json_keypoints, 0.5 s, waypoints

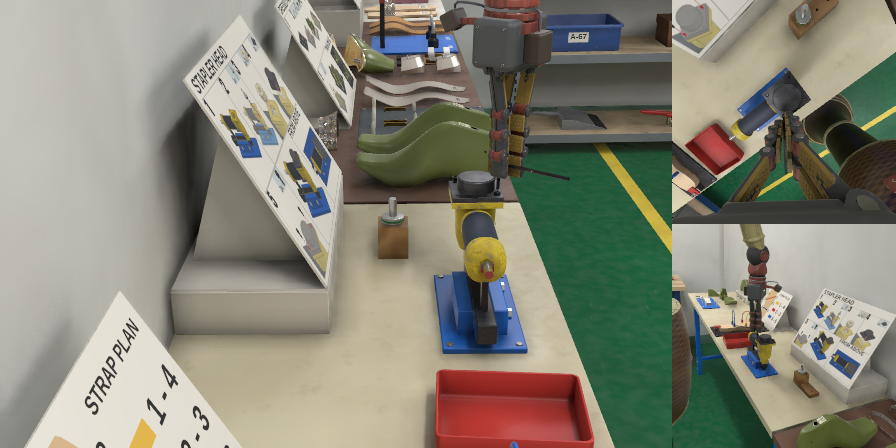R 465 119 995, 1 0 -100, -57 -82 -1, 3. Base. Camera 583 1171 1355, 8 -92 -39, -100 -7 -3
{"arm": {"points": [463.3, 117.9, 1114.9, 471.5, 128.0, 995.1, 458.4, 109.0, 994.8]}, "base": [0.0, 0.0, 0.000]}

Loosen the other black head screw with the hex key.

{"arm": {"points": [468.4, 119.9, 1115.0, 479.9, 117.8, 995.1, 460.6, 122.9, 994.9]}, "base": [0.0, 0.1, 0.000]}
